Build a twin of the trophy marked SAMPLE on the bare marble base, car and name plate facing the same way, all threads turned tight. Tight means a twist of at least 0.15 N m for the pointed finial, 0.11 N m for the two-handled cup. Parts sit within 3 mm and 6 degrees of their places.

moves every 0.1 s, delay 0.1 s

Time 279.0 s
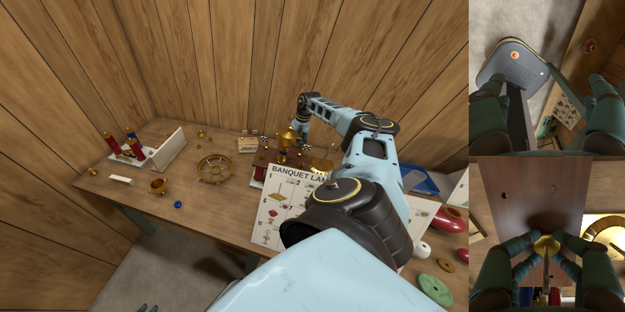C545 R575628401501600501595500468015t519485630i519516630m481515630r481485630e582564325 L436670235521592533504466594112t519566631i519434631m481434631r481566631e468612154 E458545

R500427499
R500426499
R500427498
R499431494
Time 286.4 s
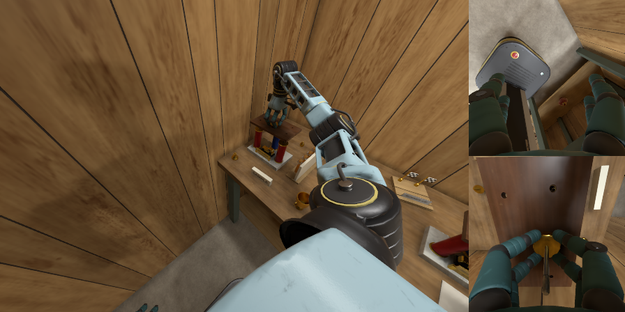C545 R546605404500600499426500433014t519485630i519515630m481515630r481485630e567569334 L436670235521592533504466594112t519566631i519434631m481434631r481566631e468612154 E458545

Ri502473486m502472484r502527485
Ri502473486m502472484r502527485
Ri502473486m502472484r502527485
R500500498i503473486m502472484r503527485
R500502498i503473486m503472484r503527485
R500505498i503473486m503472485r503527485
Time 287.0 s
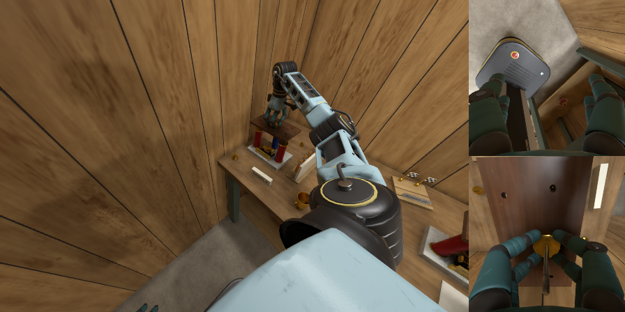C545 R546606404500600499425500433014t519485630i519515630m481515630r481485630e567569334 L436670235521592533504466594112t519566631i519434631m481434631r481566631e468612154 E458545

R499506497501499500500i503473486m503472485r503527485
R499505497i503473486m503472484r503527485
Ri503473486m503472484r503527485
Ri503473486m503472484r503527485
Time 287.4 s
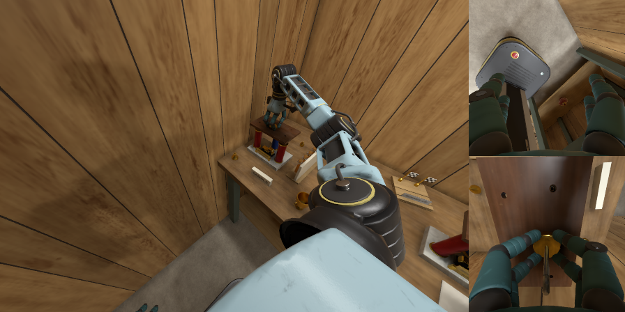C545 R545608404500600500426500433014t519485630i519515630m481515630r481485630e568570333 L436670235521592533504466594112t519566631i519434631m481434631r481566631e468612154 E458545

Ri503473486m503472485r503527485
Ri503473486m503472485r503527485
Ri503473486m503472484r503527485
Ri503473486m503472484r503527485
R500500499t498517492i503473486m503472484r503527485
R500502499i503473486m503472485r503527485
R500505498i503473486m503472484r503527485
R500505498i503473486m503472484r503527485
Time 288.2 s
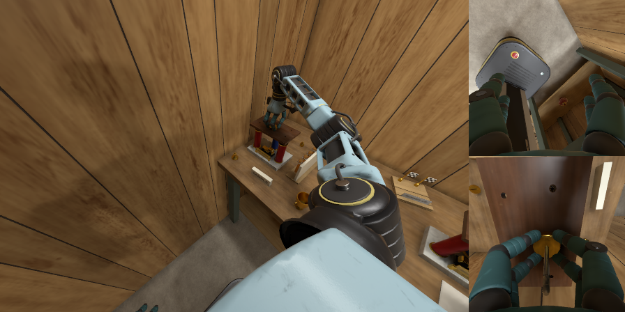C545 R546609404500600500426500433014t519485630i519515630m481515630r481485630e568570333 L436670235521592533504466594112t519566631i519434631m481434631r481566631e468612154 E458545

R500505498i503473486m503472484r503527485
R500506498t499517493i503473486m503472485r503527486
R500506498i503473486m503472485r503527486
R500505498i503473486m503472484r503527485
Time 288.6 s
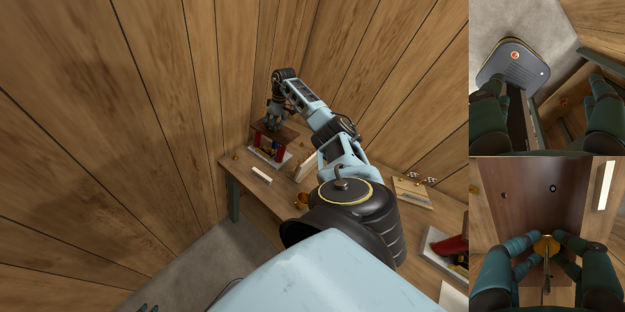C545 R546611404501600500426500433014t519485630i519515630m481515630r481485630e568570333 L436670235521592533504466594112t519566631i519434631m481434631r481566631e468612154 E458545

R500505498i503473486m503472484r503527485
R500505498i503473486m503472484r503527485
R500506499i503473486m503472485r503527485
R499506499i503473486m503473485r503527485
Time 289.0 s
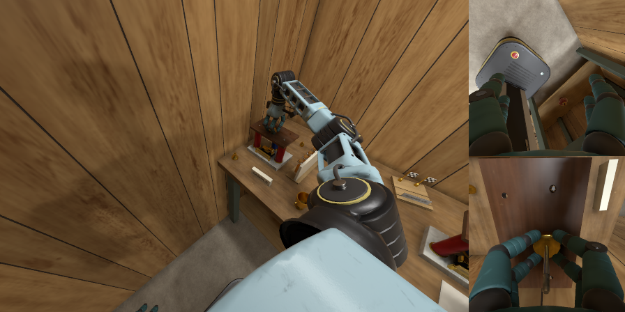C545 R546613404500600500426500433015t519484630i519515630m481514630r481485630e569571332 L436670235521592533504466594112t519566631i519434631m481434631r481566631e468612154 E458545

R500498499i503473486m503473485r503527485
Ri503473486m503473485r503528485
Ri503474486m503473486r503528485
Rt499517492i503474486m503473485r503528485
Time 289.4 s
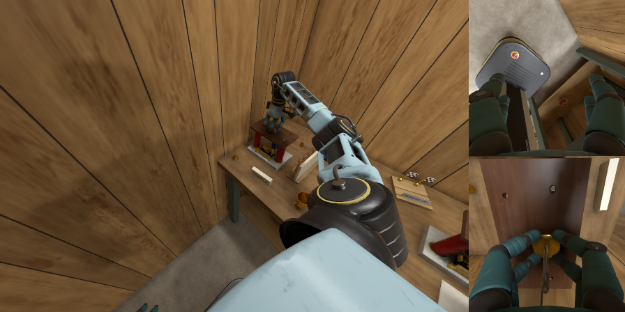C545 R546614404500600500426500433014t519484630i519515630m481514630r481485630e569571332 L436670235520592533504466594112t519566631i519434631m481434631r481566631e468612154 E458545

R499497498i503473486m503473485r503528485
Ri503473486m503473485r503528485
Ri503473486m503473485r503528485
Ri503473486m503473485r503528485
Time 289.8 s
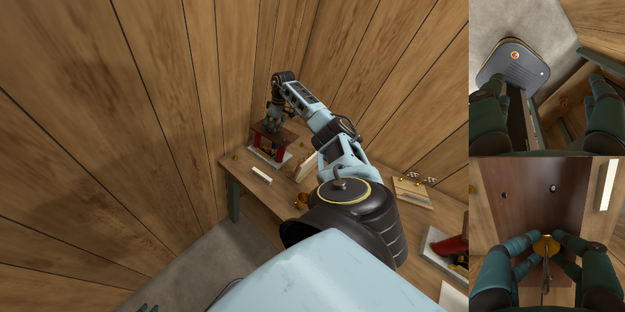C545 R546613404500600500426500433014t519484630i519515630m481514630r481485630e569571332 L436670235521592533504466594112t519566631i519434631m481434631r481566631e468612154 E458545

R500500498i503473486m503473485r503528485
R500502498i503473486m503473485r503528485
R500503498i503473486m503473485r503528485
R500503499i503473486m503473485r503528485
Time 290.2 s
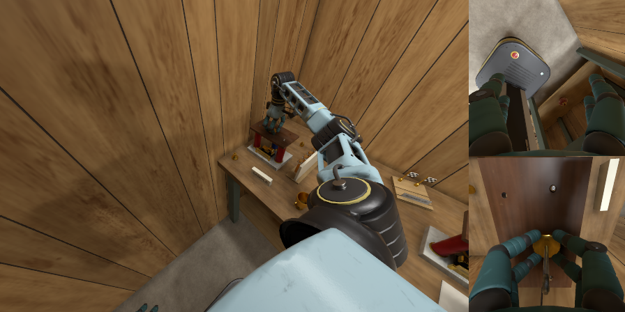C545 R546614404500600500426500433014t519485630i519515630m481514630r481485630e569571332 L436670235521592533504466594112t519566631i519434631m481434631r481566631e468612154 E458545

Ri503473486m503473485r503528485
R500501499i503473486m503473485r503528485
Ri503473486m503473485r503528485
Ri503473486m503473485r503528485
Ri503473486m503473485r503528485
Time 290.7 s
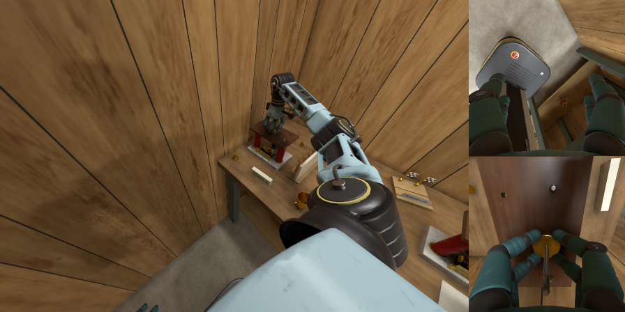C545 R546615404501600500426500433014t519485630i519515630m481514630r481485630e569572333 L436670235521592533504466594112t519566631i519434631m481434631r481566631e468612154 E458545

Rt498517492i503473486m503473485r503528485
R500499499i503473486m503473485r503528485
Ri503473486m503473486r503528486
Ri503473486m503473486r503527486
Ri503473486m503473485r503527485
R500498499i503473486m503473485r503527485
Ri503473486m503473485r503527486
Ri503473486m503473485r503527486
Ri503473486m503473485r503527486
R500499498t499512495i502481491m502480491r502520491
Rt500504499i501494498m501494498r501506498
Rt500499500i500501500m500501500r500499500
Rt500497500i500503500m500503500r500497500
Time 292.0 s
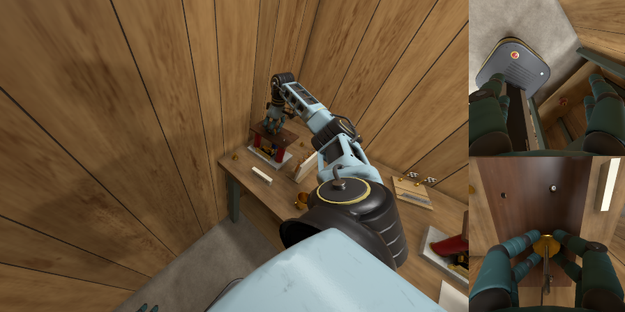C545 R546615404500600500426500433016t519484630i519516630m481516630r481484630e569571332 L436670235521592533504466594112t519566631i519434631m481434631r481566631e468612154 E458545

Rt500495500i500505500m500506500r500495500
Rt500489500i500511500m500512500r500490500
Rt500489501i500511501m500512500r500489500
Rt500494501i500507501m500508501r500493501
